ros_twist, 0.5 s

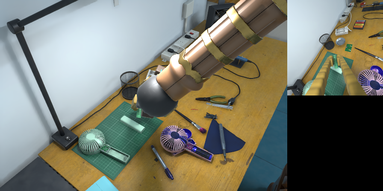R 858 290 861, 50 -42 -76, -81 -55 -23, 15. Camera 491 739 1461, 45 -57 -69, -80 -61 -2

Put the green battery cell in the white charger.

twist: {linear: {x: 0.039, y: -0.200, z: -0.011}, angular: {x: 0.58, y: -0.18, z: -1.08}}
gripper: {position: 0.010}
